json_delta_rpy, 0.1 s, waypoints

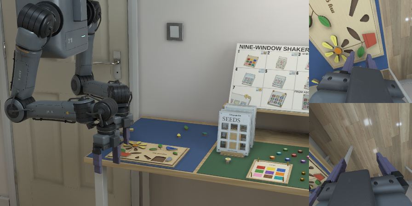R 300 -280 64, 0 0 -100, -34 -94 0, 94. L 265 1 47, 0 0 -100, -62 -79 0, 37. Base. Camera 835 -1777 720, -23 94 -26, 97 23 0

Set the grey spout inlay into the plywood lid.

{"right": {"position": {"x": 0.5, "y": 0.0, "z": 0.4}}, "left": {"position": {"x": -9.1, "y": 36.3, "z": 1.0}, "rotation": {"roll": 0.0, "pitch": 0.2, "yaw": 15.7}, "grip": 0.65}}
